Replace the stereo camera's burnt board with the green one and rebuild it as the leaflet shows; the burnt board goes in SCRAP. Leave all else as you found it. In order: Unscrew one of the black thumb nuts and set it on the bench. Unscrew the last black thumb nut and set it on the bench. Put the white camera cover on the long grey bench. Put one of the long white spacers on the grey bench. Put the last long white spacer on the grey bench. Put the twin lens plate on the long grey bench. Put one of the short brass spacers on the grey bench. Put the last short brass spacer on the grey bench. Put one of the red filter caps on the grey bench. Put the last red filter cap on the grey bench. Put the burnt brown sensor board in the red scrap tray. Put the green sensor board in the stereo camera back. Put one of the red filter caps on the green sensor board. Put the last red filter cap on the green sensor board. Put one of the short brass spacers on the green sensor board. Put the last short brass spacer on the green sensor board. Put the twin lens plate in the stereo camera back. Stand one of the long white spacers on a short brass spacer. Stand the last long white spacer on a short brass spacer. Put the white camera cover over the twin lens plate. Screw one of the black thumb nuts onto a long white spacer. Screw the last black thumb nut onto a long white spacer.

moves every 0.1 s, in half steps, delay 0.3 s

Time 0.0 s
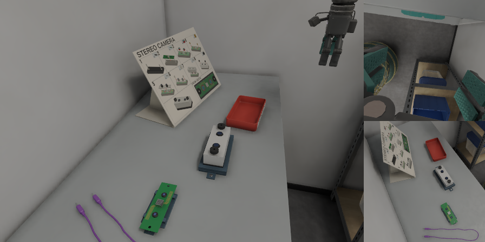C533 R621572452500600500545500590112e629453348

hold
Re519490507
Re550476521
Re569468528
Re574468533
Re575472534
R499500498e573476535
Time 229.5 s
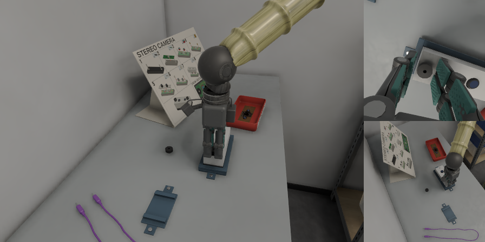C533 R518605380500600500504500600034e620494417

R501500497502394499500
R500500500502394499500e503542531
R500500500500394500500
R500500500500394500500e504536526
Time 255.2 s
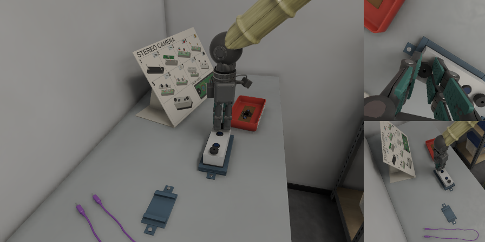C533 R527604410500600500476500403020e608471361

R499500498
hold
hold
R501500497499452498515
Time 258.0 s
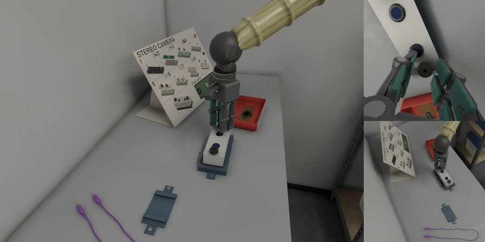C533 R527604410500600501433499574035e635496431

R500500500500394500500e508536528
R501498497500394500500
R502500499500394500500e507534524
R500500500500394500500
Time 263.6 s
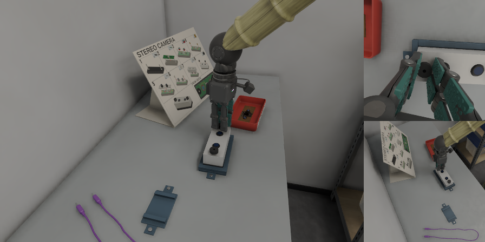C533 R526604410500600501449500414020e604473354

R502500499499452498514
R501502497499408498500
R501502497500394500500e534486575
R502498499500394500500
R500498500500394500500
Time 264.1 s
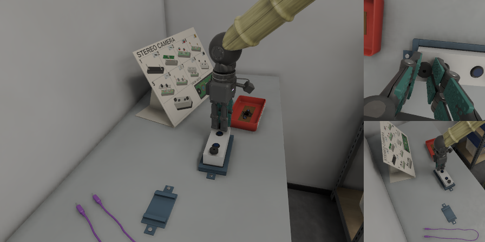C533 R526604409500600501470501405025e607472360

R500498500500396500500e534502580
R500500500499396498500
R500498500499396498500
R500498500500398500500e532512576
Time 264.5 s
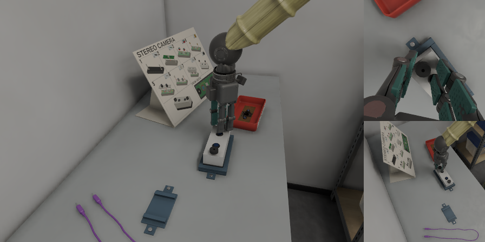C533 R527604409500600501548501413034e614470376

R500500500500398500500
R500500500500396500500
R499500498499396498500e528526574
R501500497499396498500
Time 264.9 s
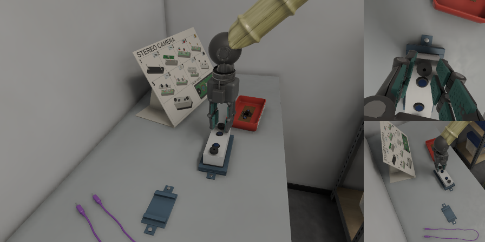C533 R527604409500600501596500473034e621473392

R501500502500398500500
R500500500500398500500e526534566
R501500497500396500500
R500500500499396498500
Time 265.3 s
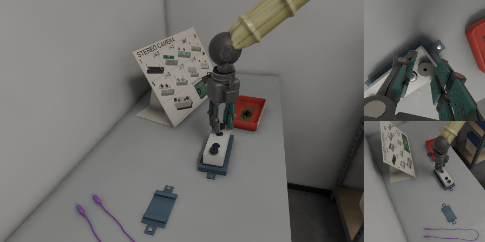C533 R527604409500600501586499550034e627479407

R500500500499396498500e520542556
R499500498500396500500
R500500500500398500500e517542548
R500500500500398500500
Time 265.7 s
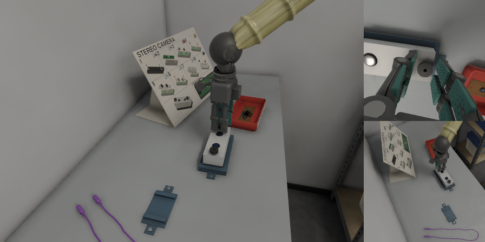C533 R527604409500600501525499597034e632487421

R500500500500396500500
R500500500500396500500e511540538
R502500499500396500500
R500500500500396500500e510538532
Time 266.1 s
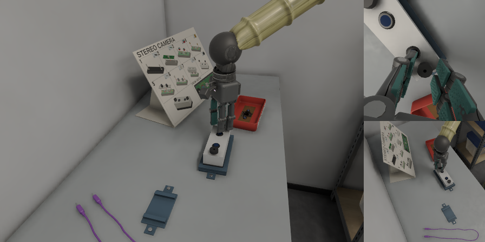C533 R527604410500600500449500586034e635496430

R499500498502396499500
R499500498502396499500e507538526
R501500497499396498500
R500500500499396498500
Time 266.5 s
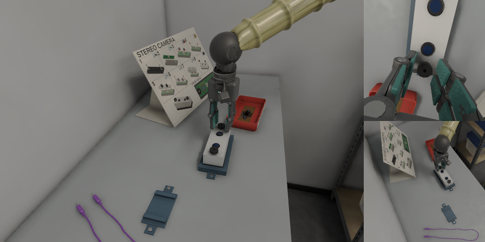C533 R527604410500600500403500523034e637504437

R500500500500404500479e505530520
R501500497500436500500
R502502499500480500500
R499500498500536500500
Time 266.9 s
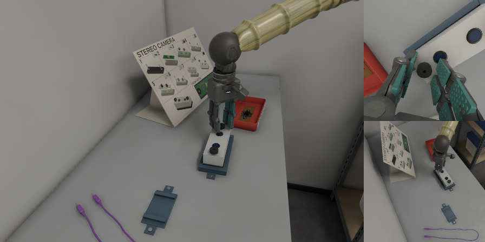C533 R527604410500600500415500447034e638511442

R499500498500580500500e496478486
R499500498501598502500
R499500498501600502490e495470480
R499500498500600500500
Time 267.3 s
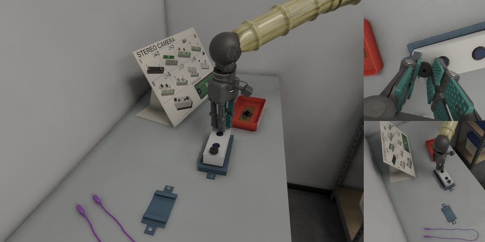C533 R527604410500600500414501448020e638510441

R499500498500602500500
R501500497501602502500e493466474
R501502497501600502500
R501502497500600500500
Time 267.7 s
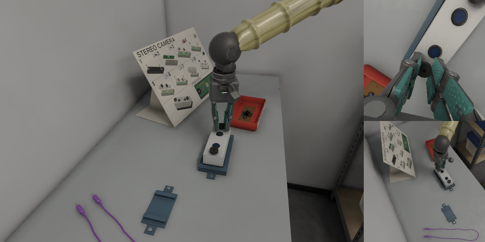C533 R527604410501600500402500522019e636502435

R499502498500600500500e489464467
R498502497501600502500
R501502497501602502500e487462459
R501502497500602500500
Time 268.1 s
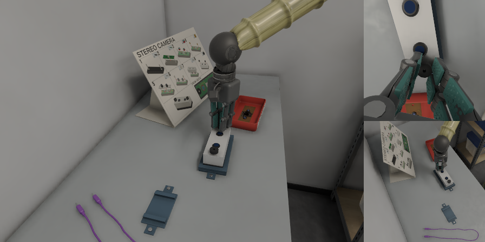C533 R527604410500600500446500584019e634495429

R501502497500600500500
R501502497500600500500e482462450
R500502496500600500500
R500502496500600500500e477466444
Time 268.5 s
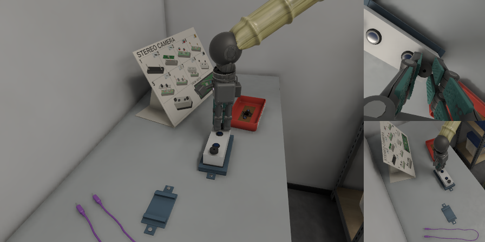C533 R527604410500600500520500598019e631486419

R500502496500600500500
R500502496500602500500e476470437
R500502496500602500500
R500502496500600500500
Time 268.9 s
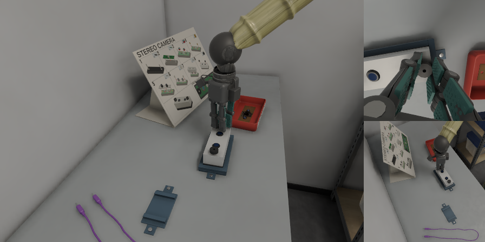C533 R527604410500600500582500557019e627479407

R500502496500600500500e470478432
R500502496500600500500
R500502496500600500500e470486427
R500502496502600499500
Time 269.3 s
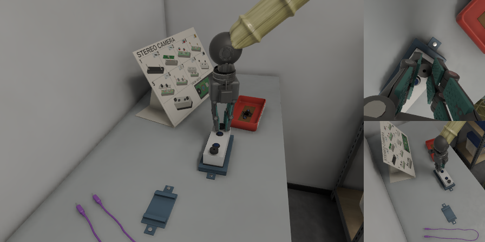C533 R527604410500600500599500483019e621473393

R500502496502598499500e468494428
R498502497500582500500
R499502498500562500500
R499502498500534500500
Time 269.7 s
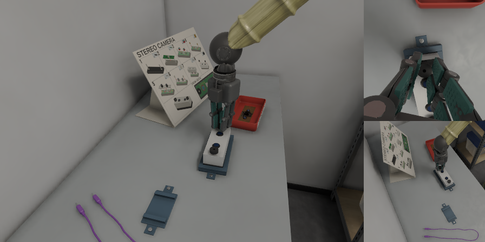C533 R527604410500600500560500420019e615471377

hold
hold
R500502496500502500511
hold
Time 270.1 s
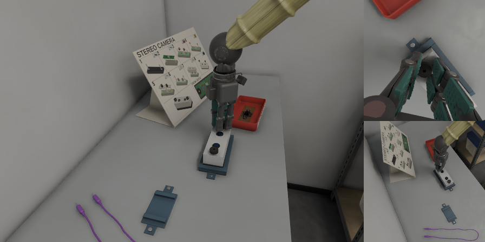C533 R527604410500600500527500404019e612470372

hold
R500500500
R500496500
R500488500
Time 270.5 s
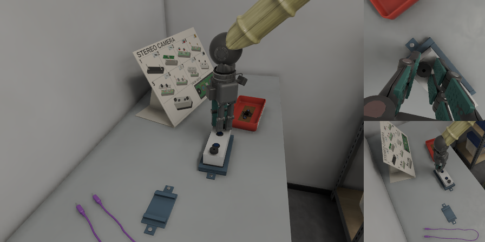C533 R527605409500600500526500403031e612470371

R500474500500498500500
R501454497500494500500
R501438495500484500540
R500444488502460499540e535476516
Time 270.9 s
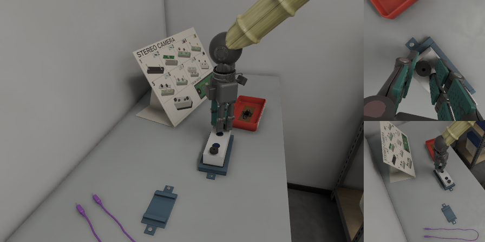C533 R527603409500600500526500403031e613469371

R500456484502436499540e538482535
R500468481499416498540
R498472478499404498538
R499474475500400500500
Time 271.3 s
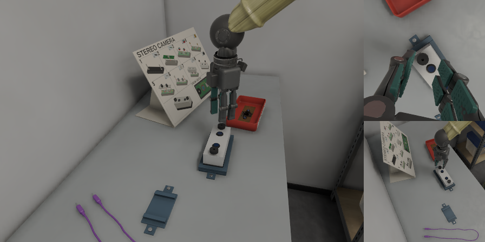C533 R527591408500600501547501412064e621464373

R499474475500400500500e537504562
R500474477499402498500e535510565
R500476477499402498500e531512563
R499476475500400500500e527514561
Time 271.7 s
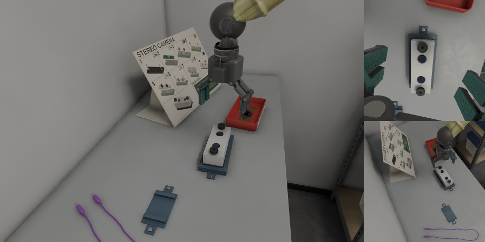C533 R526585403500600501594500465111e629464385

R499474475500402500500e525518557
R498476478499410498500
R500480481499418498500
R500484484500432500500
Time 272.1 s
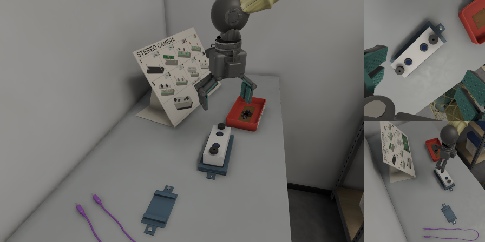C533 R526579397500600501592500540111e635467398

R501486486500448500500e509516530
R499490491500466500500e506514525
R498494497498480501500e503508512
R500498496497490499500
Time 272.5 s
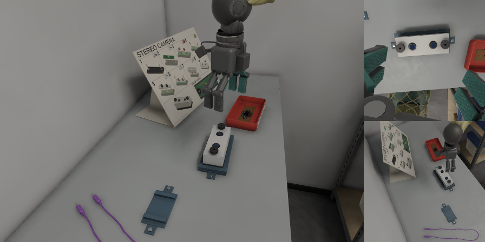C533 R526575393500600501554499584111e638470406

R501498497
hold
hold
hold
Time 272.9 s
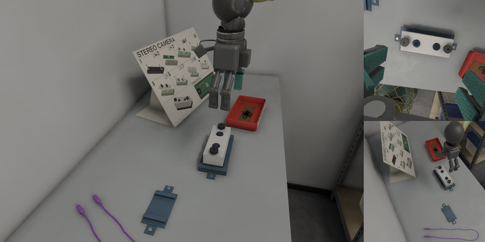C533 R526574392500600500542500591111e638472408

hold
hold
R501502497
hold
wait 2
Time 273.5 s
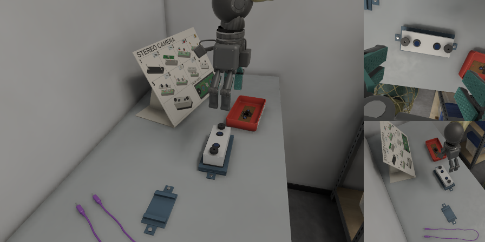C533 R526574393500600500542500591111e638472408

hold
hold
hold
hold
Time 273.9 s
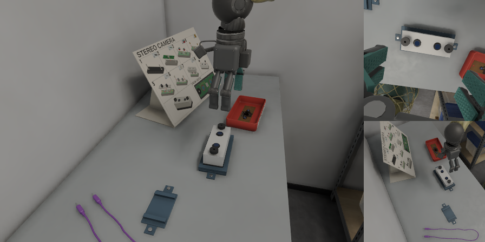C533 R526574392500600500542500591111e638472408

hold
hold
hold
hold
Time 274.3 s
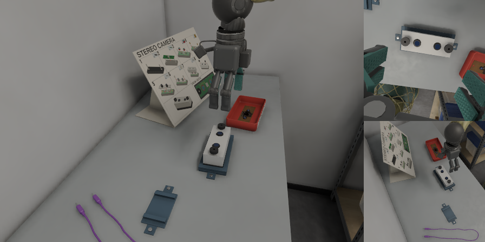C533 R526574392500600500542500591111e638472408

done
